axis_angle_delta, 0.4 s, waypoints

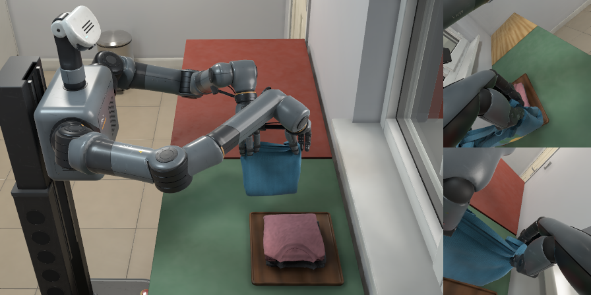R 680 -51 234, 13 3 -99, 19 98 5, 2, tips 18 42 121, 25 60 125, 6 59 124, -13 53 121. L 531 -52 235, 6 2 -100, -10 99 1, 0, tips 18 -42 122, 24 -58 125, 6 -58 125, -13 -52 121. Base. Camera 507 -1435 1224, -3 81 -58, 100 2 -1

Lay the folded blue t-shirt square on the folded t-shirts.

right position: 2.6 -3.0 0.0; rotation: -0.38 -0.90 0.20 1.2; gripper: 0.0; thumb: 0.2 2.0 -0.9; index: -0.1 -1.6 -0.6; middle: 0.0 -0.7 -0.3; ring: 0.0 0.0 0.0
left position: 2.5 -3.3 0.0; rotation: -0.65 -0.75 -0.14 0.6; thumb: 0.2 -2.0 -0.9; index: -0.1 1.5 -0.6; middle: 0.0 0.8 -0.4; ring: 0.0 0.1 0.0
base: 0.0 0.0 0.0
